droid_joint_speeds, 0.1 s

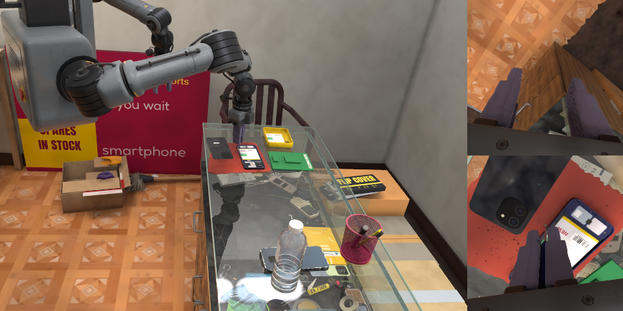R joints 113 23 -128 86 -63 23 -141, 561 -184 1020, 0 0 -100, 92 38 0, 9. L joints 122 42 -127 109 -69 18 63, 474 253 1061, 0 -1 -100, 100 0 0, 50. Torso joints 459. Base. Camera -258 -1244 1723, 52 69 -50, 82 -56 9

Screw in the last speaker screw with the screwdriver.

[-0.03, 0.00, 0.00, 0.02, 0.02, -0.04, 0.03, 1.00, 0.00, 0.00, 0.00, 0.00, 0.00, 0.00, 0.00, 0.47, 0.000, 0.000, 0.000, 0.00]
